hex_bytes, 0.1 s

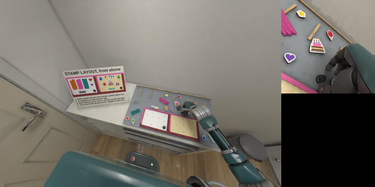R 322 653 307, 0 100 0, 24 0 97, 17, tips 15 24 124, 15 69 125, 7 44 75, -10 40 66, -22 39 59. Base. Head 14 54. Camera 696, 0 81 59, 100 0 0

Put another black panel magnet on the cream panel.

8007FE829800800800D43800800800800800800800800800800800800800800800800800800800800
